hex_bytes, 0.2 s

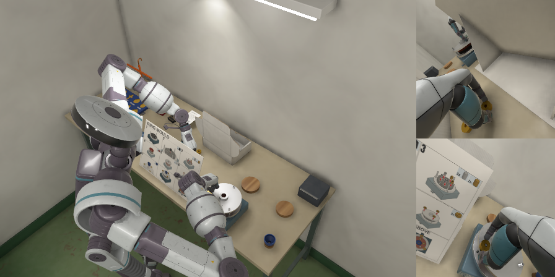R -61 1504 1063, 0 100 2, 72 -1 69, 18, tips 21 31 153, 22 85 155, 9 54 93. L -173 1619 1401, 0 100 -1, -49 1 87, 9, tips 22 -38 153, 23 -80 155, 9 -54 81. Base. Camera 2440, -3 72 69, 100 4 0

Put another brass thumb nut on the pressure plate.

800800800800800800D318037DB8007F48308008008008008007FA7D5800800800FFF8008008008008008008007F27F3800800800
